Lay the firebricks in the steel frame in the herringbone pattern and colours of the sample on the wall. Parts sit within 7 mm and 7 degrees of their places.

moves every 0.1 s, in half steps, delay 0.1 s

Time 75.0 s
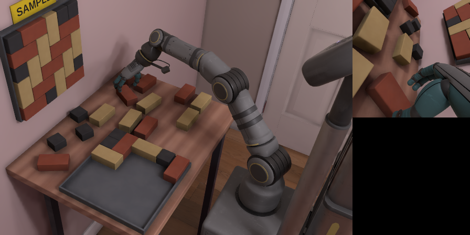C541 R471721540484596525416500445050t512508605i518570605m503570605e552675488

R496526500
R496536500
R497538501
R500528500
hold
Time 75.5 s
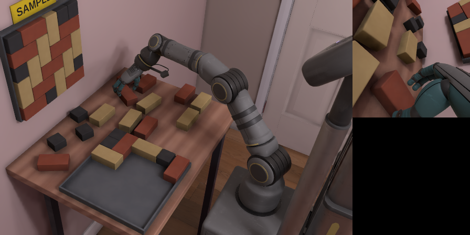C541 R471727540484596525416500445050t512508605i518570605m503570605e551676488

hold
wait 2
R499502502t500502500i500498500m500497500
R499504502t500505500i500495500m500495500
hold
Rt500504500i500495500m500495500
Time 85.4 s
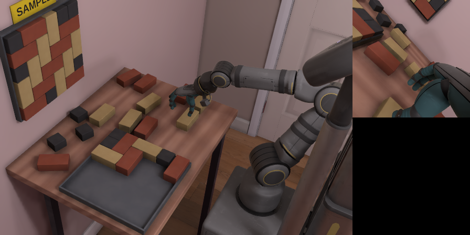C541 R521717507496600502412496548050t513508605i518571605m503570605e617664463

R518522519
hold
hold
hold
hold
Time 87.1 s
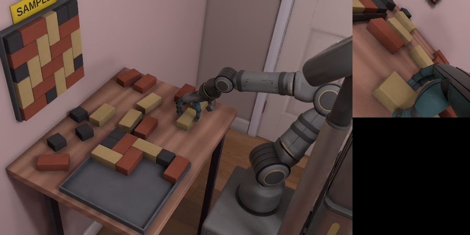C541 R526728512500600501412499548048t513509605i518569605m503569605e617664464

Rt500504500i500495500m500495500
Rt500504500i500495500m500501500
Rt500500499i500499500m500499500
Rt500510498i500495499m500497499
R498496499t501519496i500489498m500493498
R498476499t502525495i499485497m500492498
R498450499
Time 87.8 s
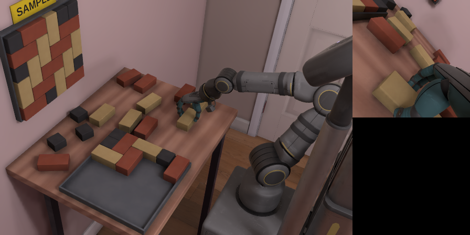C541 R526728512500600500412500548039t513513604i518564605m503565605e617664464

R494424493500494500500t502525494i499484496m500490498
R490408483500486500500
R480422465500472500500i500483497
R474444449500460500500m501491498
R468470438498452499500e506516546
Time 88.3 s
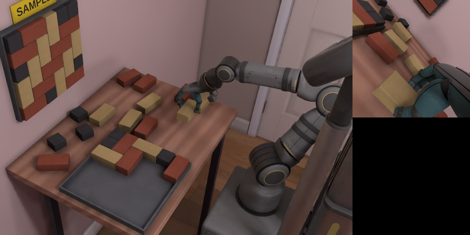C541 R524714509500600501408499540038t513513604i517564605m503564605e620666466

R466484433498448499500e502516551
R465494430498448499500e497514553
R465498430500446500500
R465500430500446500500
R465498430500446500500
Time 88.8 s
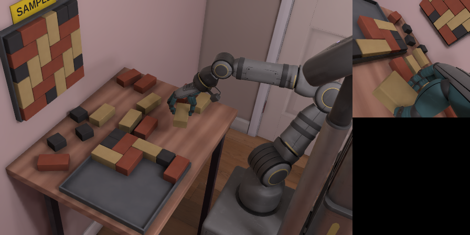C541 R518712495500600500400500506038t513513604i518564605m504565605e619669476

R465498430500448500500
R465498430500448500500
R465498430498448499500
R465498430498446499500
R464498432497446501500e446504549
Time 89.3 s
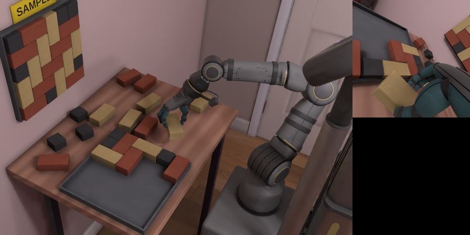C541 R511712482500600501404500471038t513513604i518564605m504565605e612669485

R465500430500446500500e441504546
R465498430499448502500
R465500430500448500500
R465500430500448500500
R465500430500448500500
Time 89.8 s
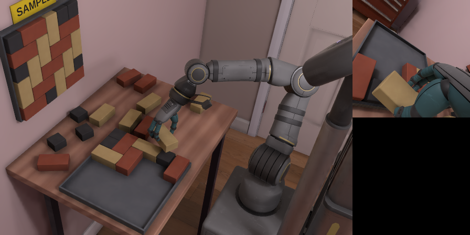C541 R504712468500600500421500439038t513513604i518564605m504565605e599669493

R465504430500446500500
R464510432498448499500
R470520439498454499500
R474526449499462502500
R483522469499476502500
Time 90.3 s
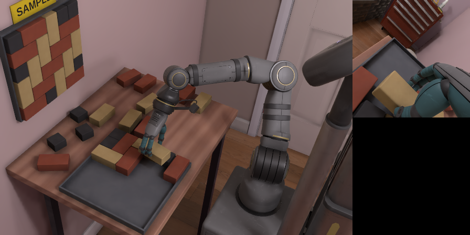C541 R498714455501600500447500416038t513513604i518564606m504565605e584670496

R492514483
hold
R500500500500498500500
hold
hold
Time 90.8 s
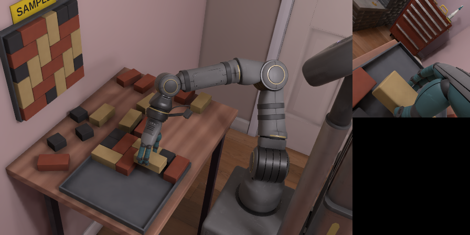C541 R496717452500600500454500411038t513513604i518564606m504565605e581670496

R498510499502500496500
R496524498503498493500
R496540498505498493500
R498548499
R500546500
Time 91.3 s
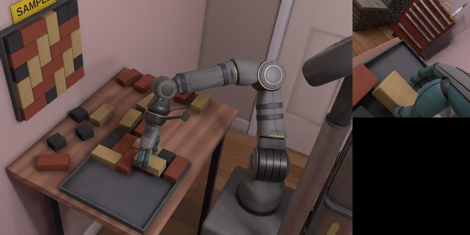C541 R496721451503600502455503411038t513513604i518564606m504565605e579670496

R499538502
hold
R499510502
hold
hold
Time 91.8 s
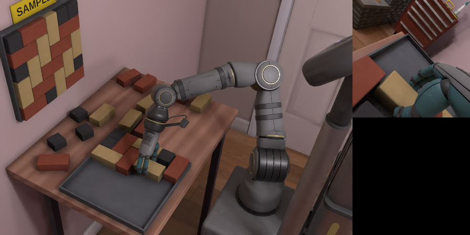C541 R496726451503600502455503411038t513513604i518564605m504565605e578671497

Rt501519496i500488497m500493498
Rt500506499i500496499m500498499
Rt500499500i500501500m500501500
Rt500499500i500502500m500502500
Rt500499500i500502500m500502500
Rt500499500i500503500m500503500
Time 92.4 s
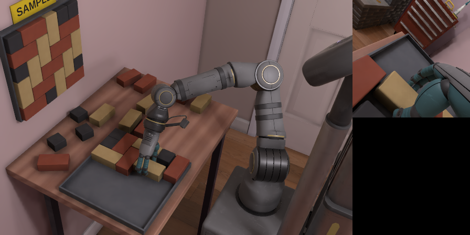C541 R496727451503600502455503411043t513510605i518566605m503566605e578671497

Rt500496500i500505500m500505500
R500498500501500498500m500504500
R501496498514502493500t500498500m500502500
R502496496527502488500e480472461
R502496494539500484500t500501500
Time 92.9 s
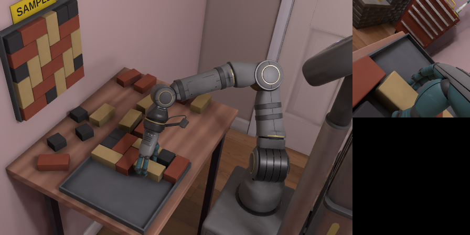C541 R496726451506600508454510412051t513507605i518571605m503570605e577669494

R503494497543500482500
R509496508534500486500
R513496521
R515498526
R513498525i500499500
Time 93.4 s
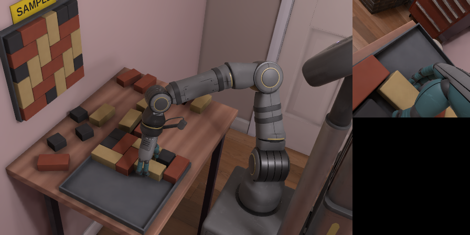C541 R498726454514595527456530416050t513508605i518571605m503571605e575664486

R510500517501500498500
hold
R502500505i499499500
hold
hold
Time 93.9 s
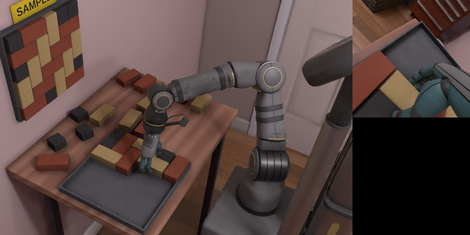C541 R499726456515595528456531416050t513508605i517571605m503571605e576664487

R498478499i500499500m500499501
R496456500500502500500
R490440522497512501500
R485440550494526504500
R478456580493538506500m500500499
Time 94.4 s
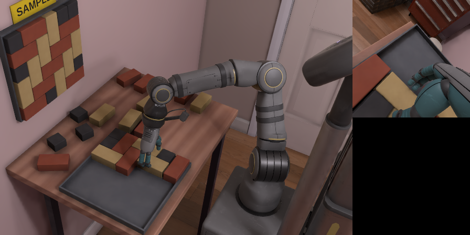C541 R498718458515595526452530418049t513508605i517570605m503570606e577664486

R475476598491546507500
R474490606491548507500
R472496610492550508500
R474498611492550509500
R473500613493550510500
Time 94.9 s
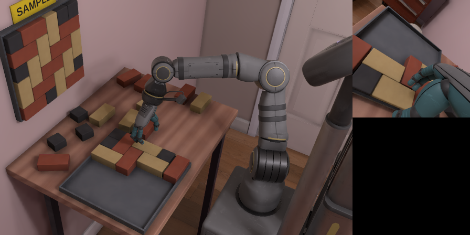C541 R493715477517597515427523436049t513508605i517570605m503570605e580665488

R473500613493550510500
R474500611495550511500
R474500611495552511500
R475498609495552511500
R475498609497552512500
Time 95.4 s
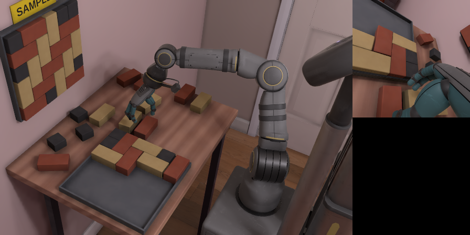C541 R487715499513599505408514464049t513508605i517570605m503570605e580666491

R475500609499550513500
R474500611499550513500
R475500609499550513500
R475500609501550513500
R473500608501550513500
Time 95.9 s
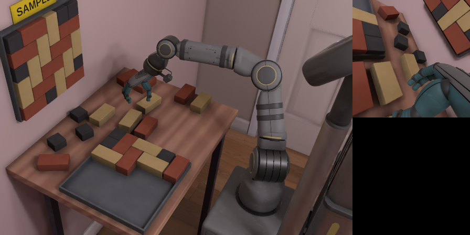C541 R482715520506600500400506497049t513508605i517570605m503570605e578669494

R475500609503550514500
R475500609503552512500
R474498606503552512500
R474500606503552512500
R474500606505550513500
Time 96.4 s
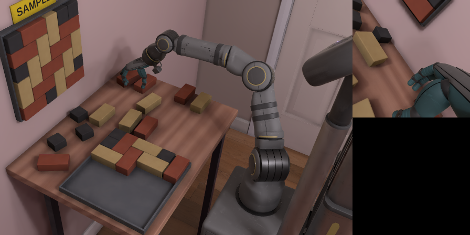C541 R477715541498600500405498531049t513508605i517570605m503570605e572672497

R474500606508550512500e456532516
R474504606509550510500e454542521
R473510602509550510500e452550525
R476524590507544509500e457552525
R482534573508536508500e464546522
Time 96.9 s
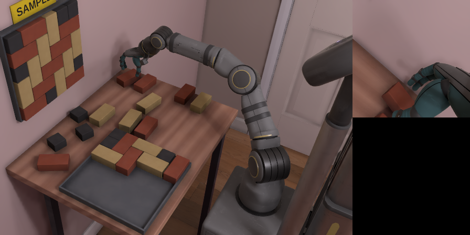C541 R471716561491599506421489560049t513508605i517570605m503570605e563681501

R488530547
R494518524504512502500
hold
hold
R499500502
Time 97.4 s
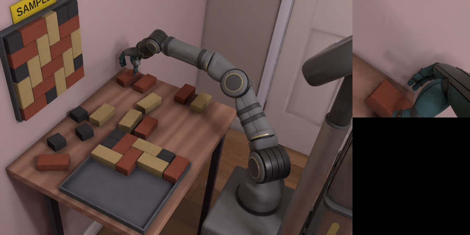C541 R470720567490599509428487568049t513508605i517570605m503570605e560685503

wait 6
R501498498
hold
hold
R500500500
hold
hold
R502510501499502502500
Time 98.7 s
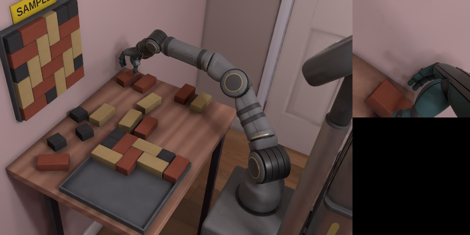C541 R470720567491599510428487568049t513508605i517570605m503570605e560685503

R502520501
R504528502e513504510
R502532501e512508512
R500534500
R500532500
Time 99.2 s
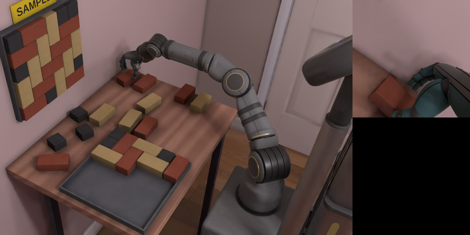C541 R470725567490599509428486568049t513508605i517570605m503570605e561685504

hold
R500512500
hold
R500502500
hold
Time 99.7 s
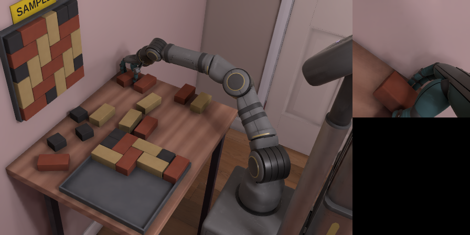C541 R470728567490599509428486568049t513508605i517570605m503570605e562686505

hold
R500500500t500503500i500497500m500497500
R500502500t500505500i500495500m500495500
Ri500495500
Rt500505500i500495500m500495500
Rt499500500i500499500m500500501
Rt500509499i500494500m500497500
Rt501519496i500489498m500495498
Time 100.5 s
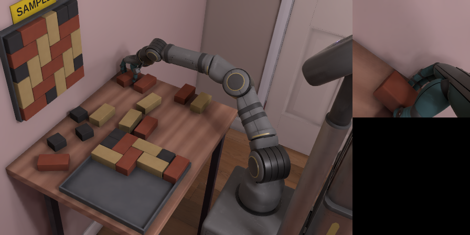C541 R470728567490599509428486568042t513511605i517566605m503566606e562686505

R500496500t502525494i500484497m500492497
R500478500
R500452500t502525494i499483496m500490498
R499424493502500501500
R497408481
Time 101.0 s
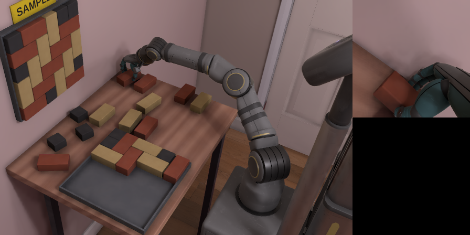C541 R470725567490599509428486568039t513514604i517565605m503565605e561685504

R492416448502496501500
R487436414500494500500
R483462384500492500500
R479480367500492500500
R479492358500490500500
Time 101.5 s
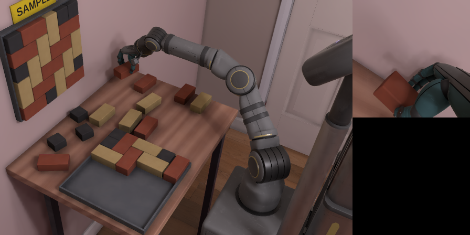C541 R468712554489599510426485566039t513513604i517564605m503565605e564676498

R479496353500490500500
R480498354498490499500
R479498353498490499500e507456440
R479498353498490499500
R478498355500490500500
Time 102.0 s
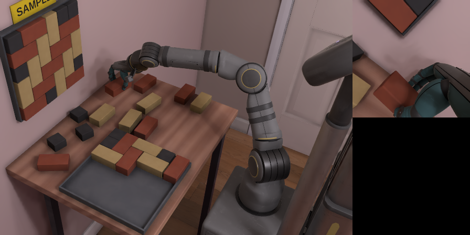C541 R463712525489599509422486561039t513513604i517564605m503565605e567666487

R478498355500490500500
R478498355500490500500
R478498355500490500500
R479498353498490499500
R479498353498490499500
